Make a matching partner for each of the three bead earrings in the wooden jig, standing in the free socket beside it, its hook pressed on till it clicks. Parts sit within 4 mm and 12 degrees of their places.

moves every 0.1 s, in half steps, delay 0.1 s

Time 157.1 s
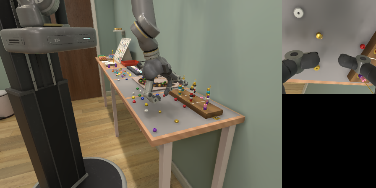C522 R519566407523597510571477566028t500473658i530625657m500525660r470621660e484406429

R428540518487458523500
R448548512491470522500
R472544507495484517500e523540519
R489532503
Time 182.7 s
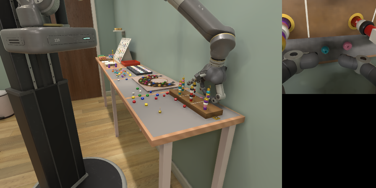C522 R581577433502597526467476591029t500472658i530625657m500525660r470625657e504449433

R499520501t500505500m500495500
R500518500t500504500m500495500
R499514499m500495500
R499508499t500503500m500495500
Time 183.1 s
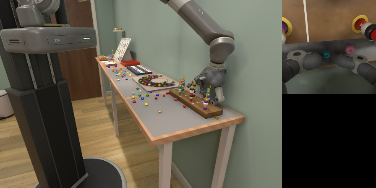C522 R581581433502597526467476591019t500477658i530625657m500519660r470625657e505452433

Rt500503500m500495500
Rt500504500m500495500
Rt500504500m500495500
Rt500505499m500495500
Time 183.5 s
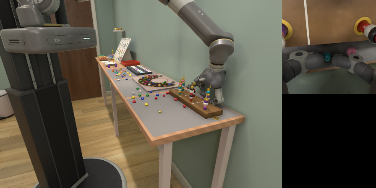C522 R581582433502597526467476591010t500480658i530625657m500514660r470625657e505453433

Rt500505499m500495500
Rt500501498i500499501m500497498r500498501
R500498500i500496504r500496504
R500490500i500494505r500493506
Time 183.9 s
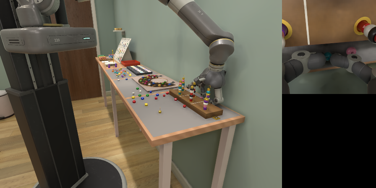C522 R581582433502597526467476591006t500483659i530625657m500512661r470624657e505453433

R501474499i500494505r500492506
R499448499
R499426499r500494504
R498408496500498500500i500502499r500495503
